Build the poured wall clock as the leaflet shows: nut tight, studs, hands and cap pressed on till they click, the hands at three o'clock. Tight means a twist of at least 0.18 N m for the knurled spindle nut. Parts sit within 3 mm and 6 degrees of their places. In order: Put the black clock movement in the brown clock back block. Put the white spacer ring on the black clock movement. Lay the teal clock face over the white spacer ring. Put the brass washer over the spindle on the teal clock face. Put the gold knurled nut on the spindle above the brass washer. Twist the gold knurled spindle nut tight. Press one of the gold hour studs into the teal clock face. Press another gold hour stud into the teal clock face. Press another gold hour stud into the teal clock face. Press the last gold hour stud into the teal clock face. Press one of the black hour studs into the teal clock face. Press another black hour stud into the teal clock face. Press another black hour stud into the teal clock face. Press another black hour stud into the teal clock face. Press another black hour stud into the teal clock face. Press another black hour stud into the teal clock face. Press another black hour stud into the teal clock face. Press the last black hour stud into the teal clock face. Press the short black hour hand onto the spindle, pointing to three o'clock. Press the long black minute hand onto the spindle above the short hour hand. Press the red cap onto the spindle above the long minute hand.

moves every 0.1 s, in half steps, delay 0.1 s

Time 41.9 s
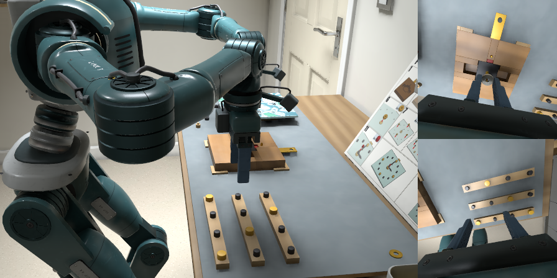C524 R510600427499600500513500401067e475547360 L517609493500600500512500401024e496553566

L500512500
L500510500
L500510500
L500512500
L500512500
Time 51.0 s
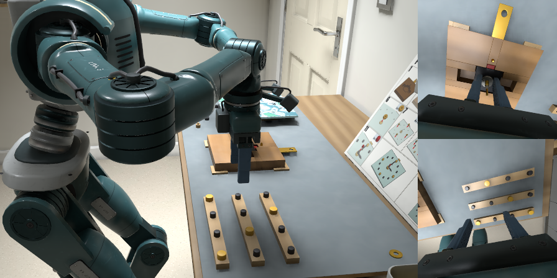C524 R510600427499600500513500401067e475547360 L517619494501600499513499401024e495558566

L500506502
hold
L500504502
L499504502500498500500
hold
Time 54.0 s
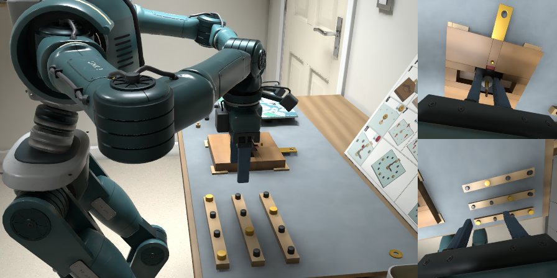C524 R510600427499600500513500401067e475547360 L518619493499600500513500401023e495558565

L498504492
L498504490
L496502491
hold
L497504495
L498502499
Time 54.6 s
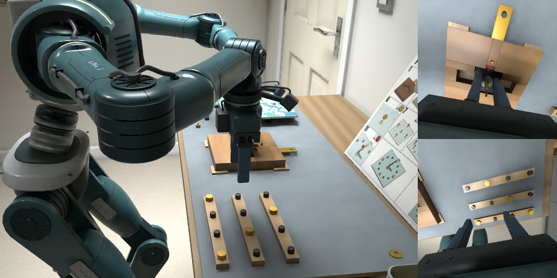C524 R510600427499600500513500401067e476547360 L518619493500600501514501401023e495558565

L498502500
L499504502
hold
L501504504
hold
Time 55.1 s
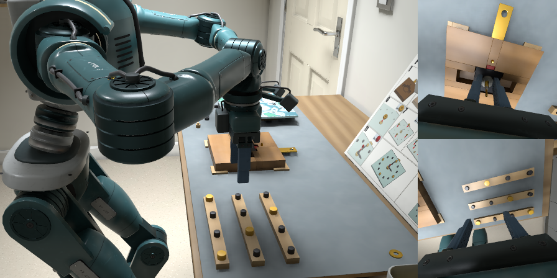C524 R510600427499600500513500401067e475547360 L518619493500600499513499401023e495558566

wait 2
L498504500
L496504501
L497504503
L497504503
L495504503
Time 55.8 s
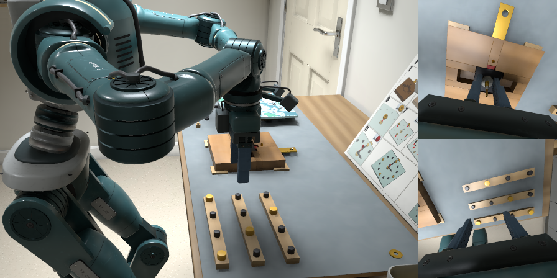C524 R510600427499600500513500401067e475547360 L518619494500600499513499401023e495558566

hold
L495504505
hold
L496504507
L496506509
L500500500500500500500
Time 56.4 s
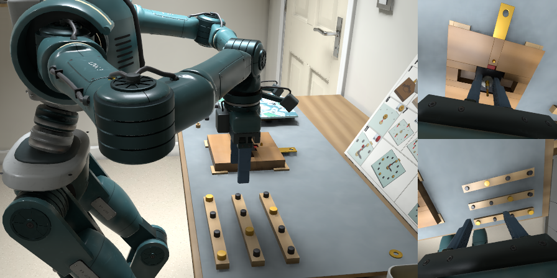C524 R510600427499600500513500401067e475547360 L517619494500600499513499401023e495558567

hold
hold
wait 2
L500500500500500500514
L500500500500500500507
hold
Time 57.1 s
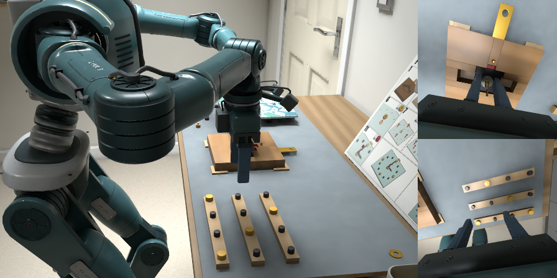C524 R510600427499600500513500401067e475547360 L517619494500600499513499401030e495558567

hold
R501500506500502500500 L500496500
R506498523502510500500 L500478500
R511498547502518501500 L500458500
R515500571502528501500 L500440500
R519502588504534501500 L501434506500492500505
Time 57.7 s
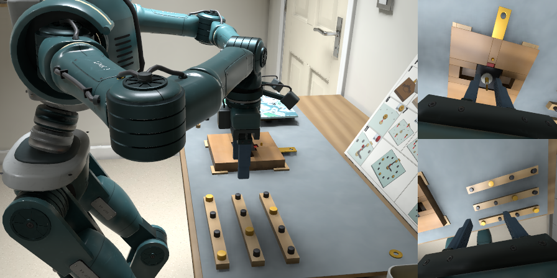C524 R511600432499600501506501400067e480547363 L517614494500600499513499401031e495556567

R521502596506538501500 L503452528498466500500
R521502596507538503500 L504476551496436501500
R521504596505538503500 L506490568496414501500
R521506596505538503504e552504574 L508496576497402503504
R521508596505538503500e547504575 L507502581495398503500
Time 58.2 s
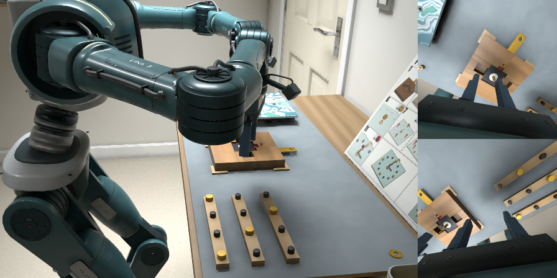C524 R516601457498600505471504404067e498550382 L518604504501600497553497415036e492551576

R521508596505538503500e541508579 L505504581495396503503
R521508596505538503497e535508580 L505504583495396505500
R522506595507538503500 L507502583496398507503
R520508594505538503500 L507506581496398507500
R520510594505538505500 L507508581496398507504
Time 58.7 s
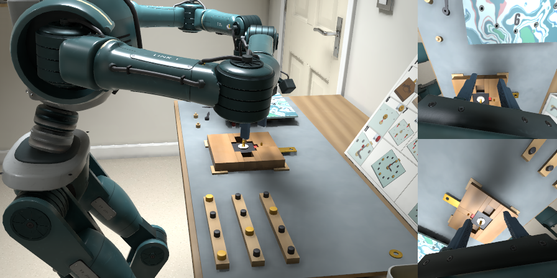C524 R522603483498599510439506421068e509551404 L520604526501600493600499496046e479553594

R521512596505538505500 L507506581496398507500
R522512595505536505500 L507506581496398509503
R522512593505536505504 L507508583496398509500
R522514593505538505500 L507508583495398512503e454494531
R520516594505538505500 L507508581495398512500e459492526
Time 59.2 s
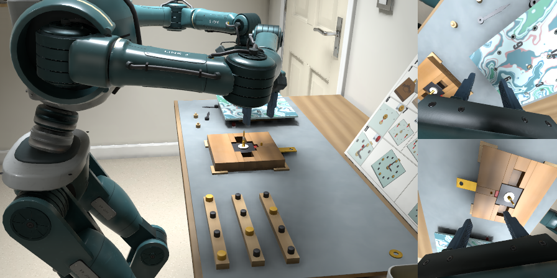C524 R528606512497599515413505450072e512555433 L522606550501599489552509585055e463553606

R520520594505538505500 L507508581495398512503
R522524593505536505500 L505510581495398514500
R521530588503534505500 L505510581495398514504
R516534566503526505500 L507510581495398514500
R510532541502516501503 L507512581495398515503
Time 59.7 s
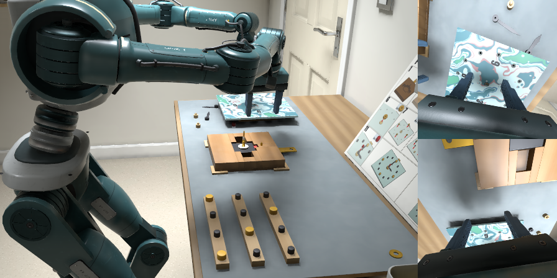C524 R532612535496598519402500479072e507556454 L524608570502599484468515593063e455553611

R508520517502508500500 L507512581496398517500
L507512581494400518503
R502500500 L506516579494402518500
R500500500500500500495 L505518575495408515500e497494503
L504518559497428513500e496498501
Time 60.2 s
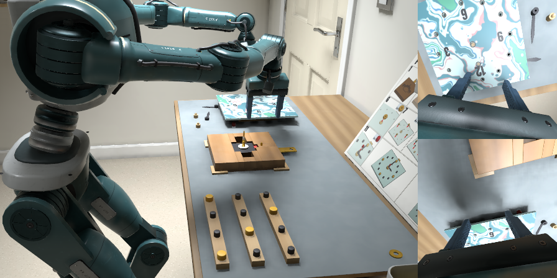C524 R534616540497598520401500487075e504558461 L526613594502598480402506518069e450553613

L503516538498452509500e504502499
L502512516499476504500
L501504506500494502505
hold
hold
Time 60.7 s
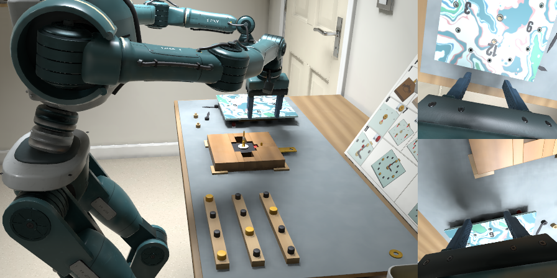C524 R534616540497598520401499487070e504558461 L527615601502598479401500487072e450553613

L500500500500500500497
hold
hold
R502502501 L504502499
R504506501 L510506498501502498500
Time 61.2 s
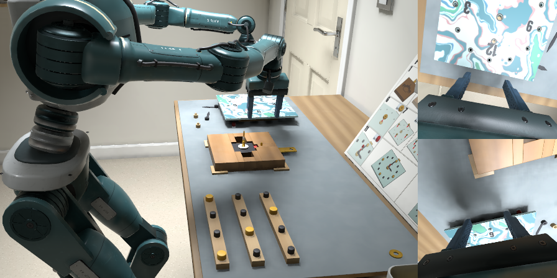C524 R534616540497598520401499487070e503558461 L527615601502598479401499487071e451553612

R502514501 L508514498
R500522500 L502522500
R498524500 L500524498
R500522502 L501520498
R501514504 L501514496
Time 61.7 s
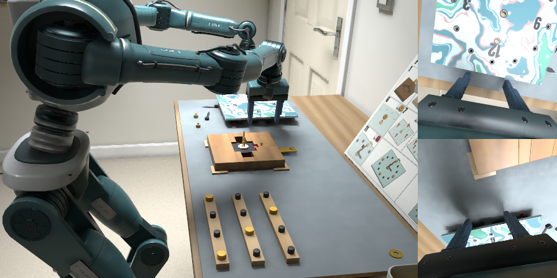C524 R534621540497598520401499487070e503560462 L528620601503598479401501488071e452555612

R499508506 L501510494
R498504509 L500504490
R499502513 L501500487
R497500515 L503500487
R496500517 L502500483
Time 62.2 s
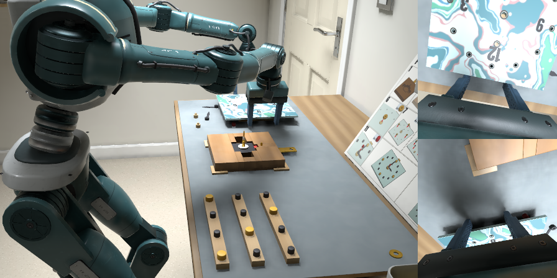C524 R534623542497598520401499487070e501561465 L528622599503598480401501488071e452555611

hold
L504500481496502501500
hold
hold
R494490520 L506490480
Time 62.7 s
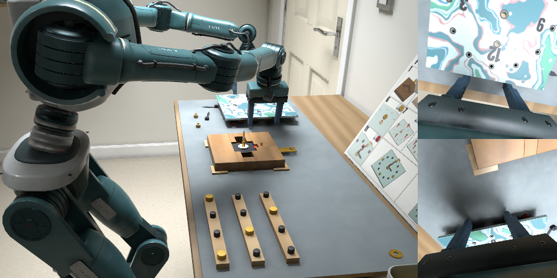C524 R535623542497598518401499487070e500560467 L528622599503598481401500487071e452555611

R492478518506502499500 L506480474496504499500
R478466503506512499500 L511470458496514499500
R465462484506522501500 L517466441494524501500
R458468471506530501500 L523470425494532501500
R453474466506532501500 L523478416494534501500
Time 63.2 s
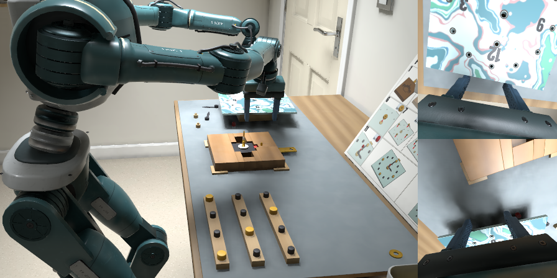C524 R531617537499598518400500497070e504559459 L530616594501598482400500498070e454554611

R451476466506534501500 L521484413494536501500
R453478468508534500500 L520484411492536502500
R456480471508534500500 L520486409492536502500
R459482473506534499500 L519488407492536502500
R461482472506534499500 L516490404492536502500
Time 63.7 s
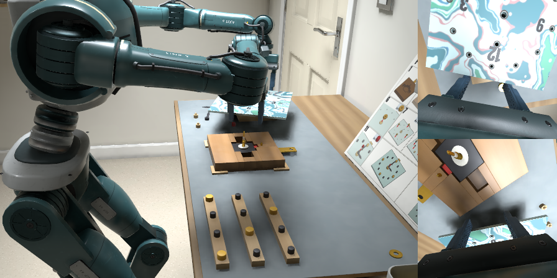C524 R519613523505598517404500528070e511558440 L536611578495598483404500528070e464554605

R463482474508534498500 L514492402494536501500
R465484475508534498500 L512492401494536501500
R470486476508532498500 L509492399493536504500
R472486478506532499500 L507494400493534504500
R475486479506532499500 L505494398493534504500
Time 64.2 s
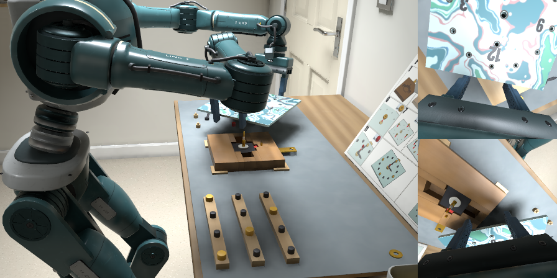C524 R508611512511598514418501557070e512558430 L541609559490598486418500557070e476554596

R477486481507534496500 L502496397495536503500
R479488480507534496500 L502496395495536503500
R483488479505532497500 L498496396493534506500
R487490480505532497500 L496496396493534506500
R490490482505532495500 L494498397495534503500
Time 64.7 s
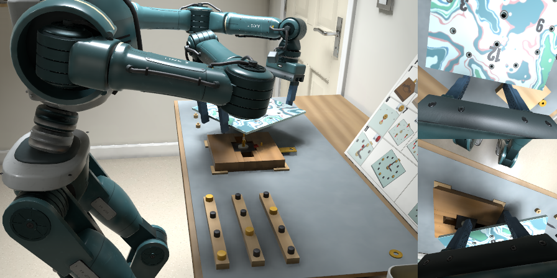C524 R497609502514598510442500581070e511559424 L545607535485598490442499581070e489554580

R492490481505534495500 L492498397495534503500
R493492481505534495500 L488500398495534505500
R495494481505534495500 L486502396497534507500
R497496480503534495500 L484502397497534505500
R499498480503532493500e500498492 L480504400497534505500
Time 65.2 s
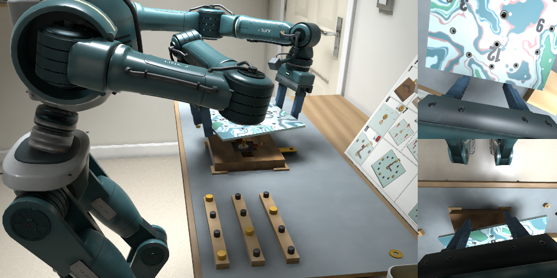C524 R491608495517598506467500594070e511561423 L546606514483598495467499594070e496553566

R504504483503530493500e503484493 L479510410497530507500
R509508486503524493500e502486491 L480516425497526507500
R515506492501516494500 L480514451497516507500
R518500498 L480506476
hold
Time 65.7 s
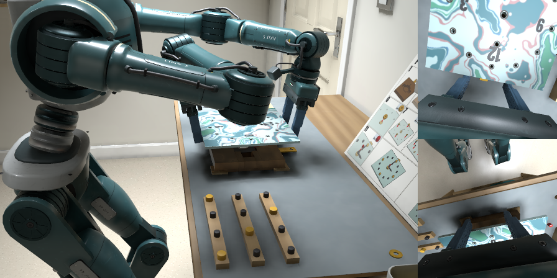C524 R487610491518598502487500599070e511561422 L546608498482598498487499599070e500553550

hold
hold
R525498502 L485504489
R527500502 L487506489497504507500
R525502502 L487510489
R523506503 L483514490
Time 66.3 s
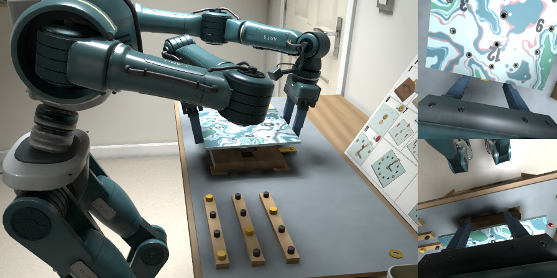C524 R488610491518598502487501599070e511561422 L546609497482598498488500599070e500553549

R521508501 L481514490499502504500
R521508501 L481514490
R521508503 L482514492
R521508503 L482516492
R521508503 L481516490
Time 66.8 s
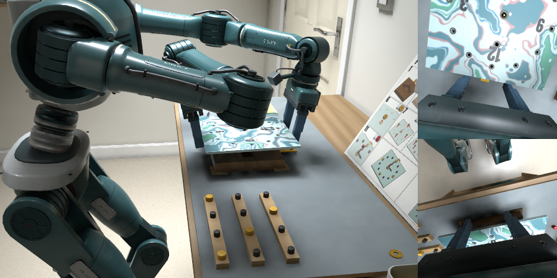C524 R488613491518598502487501599070e511562422 L546612497482598498488500599070e499555549

R521508501 L481516490
R521508501 L481514490
R523508503 L481514490
R523508503 L481514490
R521508503 L481516490
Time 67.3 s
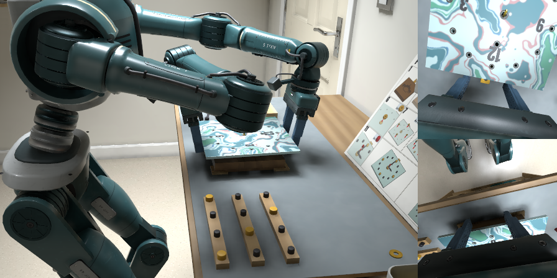C524 R488616491517598502487501599070e510564421 L546615497483598498488500599070e499556548

R521508503 L481516490
R523508503 L482516492
R523508501 L482514492
R521508501 L481516490
R521508503 L481516490
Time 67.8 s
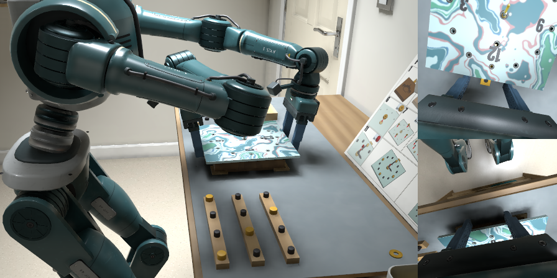C524 R488619491517598502487501599070e510565421 L546618497482598498487500599070e499558548

R521508503 L482516492
R523508503 L482514492
R523508501 L481514490
R523508501 L481516490
R500500500500500500500 L500500500500500500500
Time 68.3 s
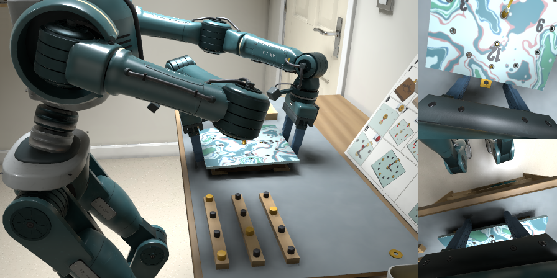C524 R488622491518598502487500599070e509567421 L546621497483598498488500599070e499559547

hold
hold
hold
hold
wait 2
R498500499 L502500500
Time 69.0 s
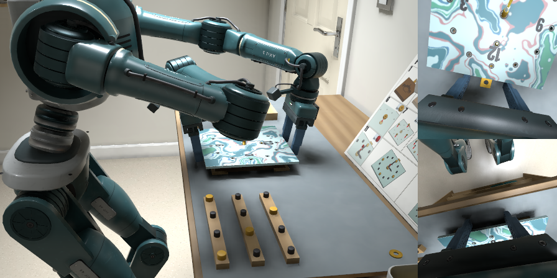C524 R488622491517598502487501599070e509567421 L547621497483598498488500599071e499559547

R494500499 L506500501
R489500498 L511500502
R489496498 L511494502
R494474499 L506476501
R501452498500502500503 L501458504500504500500
